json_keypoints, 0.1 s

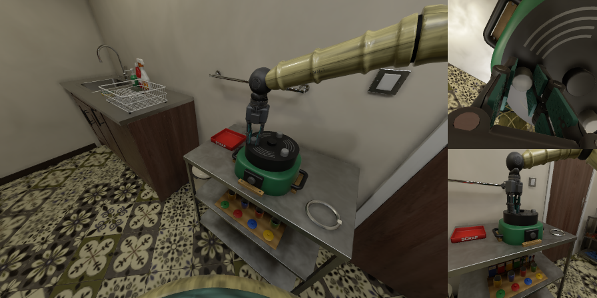R 698 -40 178, 1 0 -100, -22 -98 0, 26. Camera 136 12 529, 79 11 -60, 14 -99 0
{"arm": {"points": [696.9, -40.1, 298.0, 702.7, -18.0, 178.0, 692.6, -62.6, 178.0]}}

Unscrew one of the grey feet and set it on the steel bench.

{"arm": {"points": [698.1, -40.4, 296.6, 695.0, -31.0, 176.6, 700.6, -50.2, 176.6]}}
